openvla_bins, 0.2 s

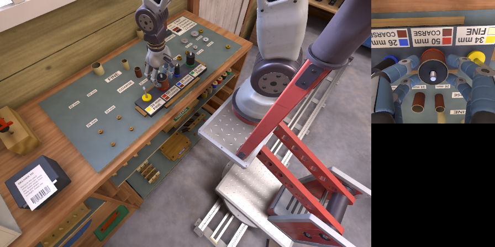R -101 -191 725, -1 50 87, -67 64 -37, 44, tips 19 -30 146, 18 30 146, -18 30 146, -18 -30 146. Base. Camera 1444, 1 -49 -87

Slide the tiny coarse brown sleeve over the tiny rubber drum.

127 118 113 128 126 125 90 128 128 128 128 128 128 128 129 128 128 128 128 128 128 128
